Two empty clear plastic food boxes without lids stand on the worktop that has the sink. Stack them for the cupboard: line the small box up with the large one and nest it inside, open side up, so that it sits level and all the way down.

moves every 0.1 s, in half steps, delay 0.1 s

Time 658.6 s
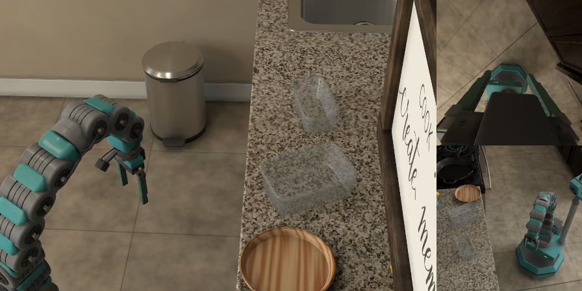C543 R432851579500600500564500423080e396778532

hold
R502494499
R502482499e500484500
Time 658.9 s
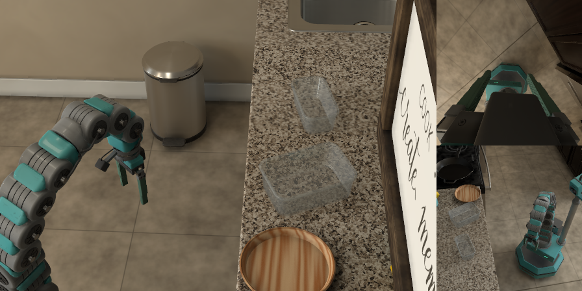C543 R432851579500600500564500423080e396778532

R500468500e500466500
R499456498e500456500
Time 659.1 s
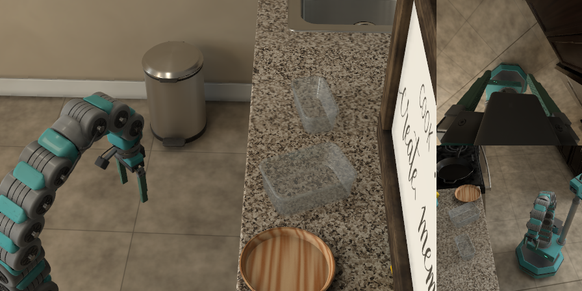C543 R433849580500600500564500423080e396776532

R500448497e500456500
R500450497e500458500
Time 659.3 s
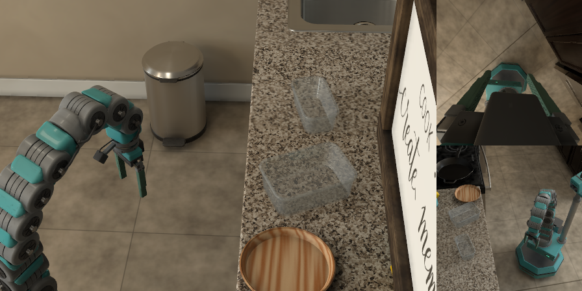C543 R432844580500600500564500423080e396771532

R500458500e500460500
R500462500e500460500
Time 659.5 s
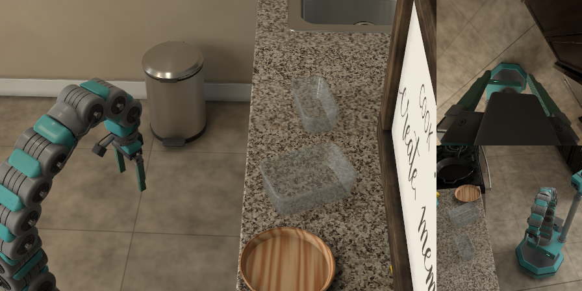C543 R432837579500600500564500423080e396767532

R500460497e500460500
R500460497e500460500
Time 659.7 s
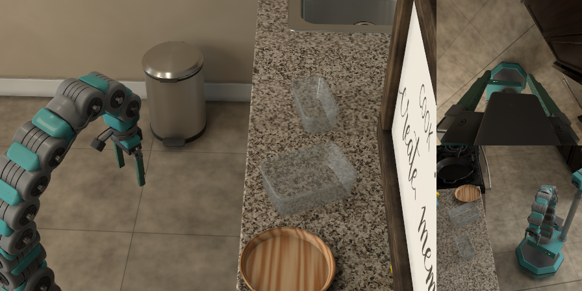C543 R432833580500600500564500423080e396762532

R502464499e500462500
R502474499e502466499
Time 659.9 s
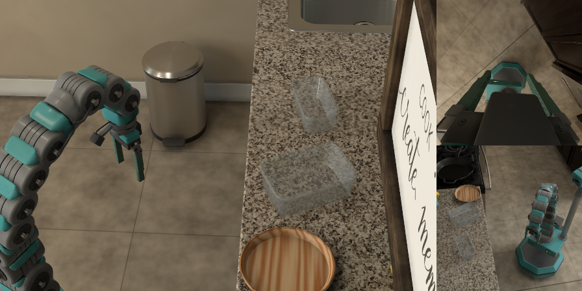C543 R432828580500600500564500423080e396757532

hold
hold
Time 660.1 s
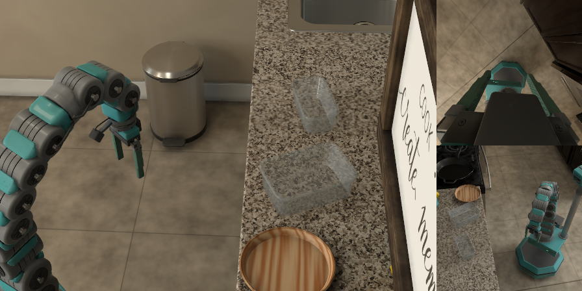C543 R432826580500600500564500423080e396754532

hold
hold
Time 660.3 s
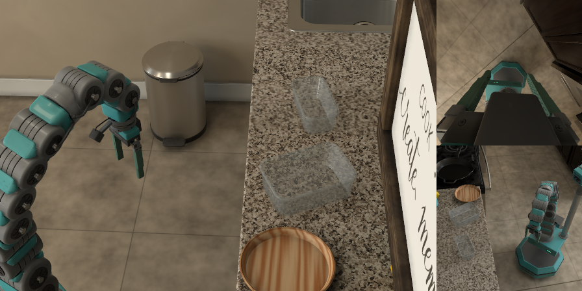C543 R432826579500600500564500423080e396753532

hold
R515490503503500498460
R533478510506500495460
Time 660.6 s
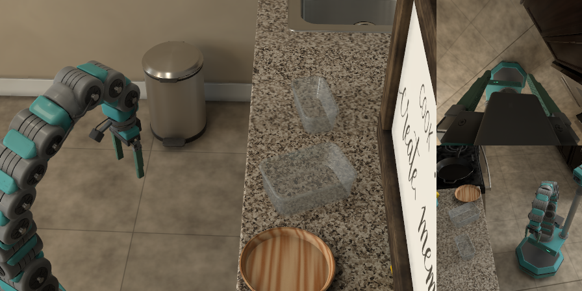C543 R432826580500600500564500423080e396753532

R551468517511500492460
R566460520513500487500
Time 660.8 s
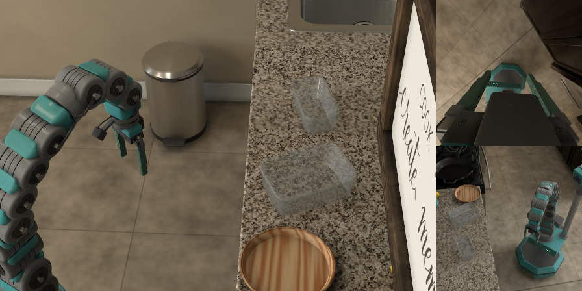C543 R435825580501600501564500423080e397753532

R578452523513500485460
R585446526515498483468
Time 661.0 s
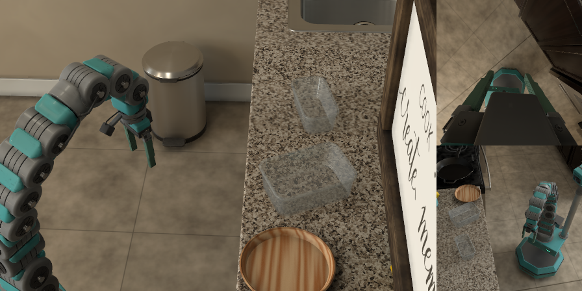C543 R443820583506600507564502423064e400753533

R588446526517498482500
R589444525518498481500
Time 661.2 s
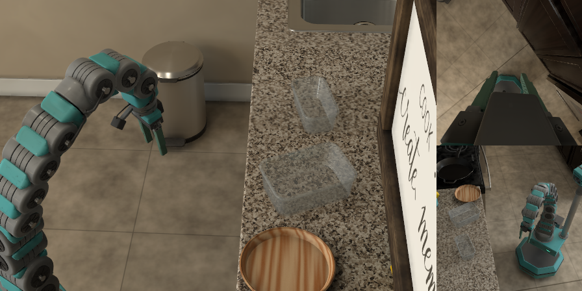C543 R452814586511599513565502424046e403752534

R589444525518496481500
R591442524520496480500
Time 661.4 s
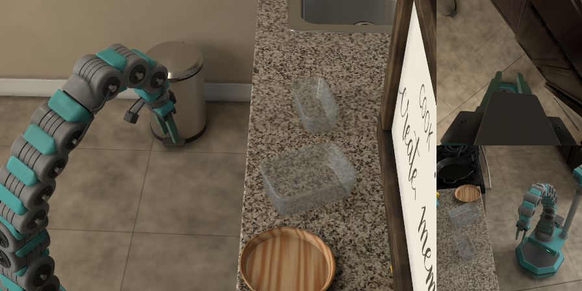C543 R462808590517597519566503425032e407752536

R591444524520496480500
R591446521520496477500
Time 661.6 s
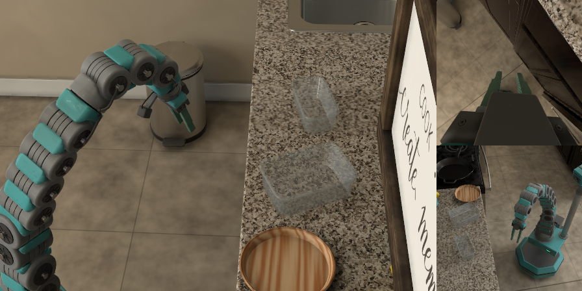C543 R472801592523594526567504426032e412753537

R593444520521494474500
R593446517522492476500
